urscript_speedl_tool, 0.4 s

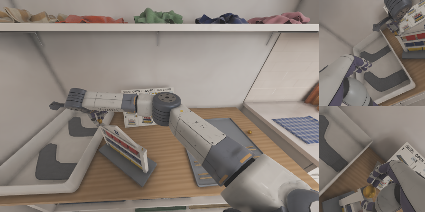R -331 402 432, -1 100 0, -19 0 98, 37, tips 15 20 125, 24 73 125, 6 72 125, -10 40 64, -21 39 56. L -457 214 123, -1 100 0, 11 0 -99, 96, tips 15 12 123, 21 -106 124, 4 -106 125, -13 -107 122, -28 -104 102. Base. Head -22 35. Camera 643, 0 57 82, 100 0 0

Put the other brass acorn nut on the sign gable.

speedl(in_tool([-0.006, 0.002, -0.048, 0.00, 0.00, 0.00]), a=5) # right
rq_move(155) # right
set_thumb([0.000, 0.000, 0.000]) # right
set_index([0.000, 0.000, 0.000]) # right
set_middle([0.000, 0.000, 0.000]) # right
set_ring([0.000, 0.000, 0.000]) # right
set_little([0.000, 0.000, 0.004]) # right
speedl(in_tool([0.000, 0.000, 0.000, 0.00, 0.00, 0.00]), a=5) # left
rq_move(0) # left
set_thumb([0.000, 0.000, 0.000]) # left
set_index([0.000, 0.000, 0.000]) # left
set_middle([0.000, 0.000, 0.000]) # left
set_ring([0.000, 0.000, 0.000]) # left
set_little([0.000, 0.000, 0.000]) # left
set_base([0.000, 0.000, 0.000])
set_head([0.00, 0.00])
